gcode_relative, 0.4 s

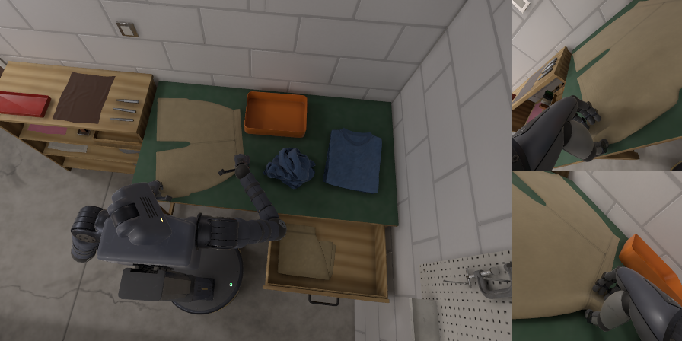R 509 -224 817, 2 0 -100, 99 17 1, 36, tips 15 23 125, 21 74 126, 4 74 126, -12 67 122, -27 68 109. L 336 173 816, 1 0 -100, -98 -17 -1, 36, tips 15 -23 125, 21 -73 125, 4 -75 125, -12 -68 122, -27 -68 109. Base. Camera -107 -346 2361, 36 2 -93, 6 -100 0

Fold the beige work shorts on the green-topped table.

T1 G91 G1 X0.0 Y0.0 Z0.0 A0.0 B0.0 C0.0 S19.4
T1 M100 (thumb) 0.3 6.5 -0.8
T1 M100 (index) 0.0 -5.6 -0.6
T1 M100 (middle) 0.0 -3.6 -0.6
T1 M100 (ring) 0.0 -6.1 0.0
T1 M100 (little) -0.2 -6.1 0.0
T2 G91 G1 X-0.1 Y0.3 Z-0.8 A0.0 B0.0 C0.0 S22.2
T2 M100 (thumb) 0.1 -5.7 0.1
T2 M100 (index) 0.0 3.2 0.3
T2 M100 (middle) 0.0 3.5 0.2
T2 M100 (ring) 0.0 6.1 0.0
T2 M100 (little) -0.2 6.1 0.0
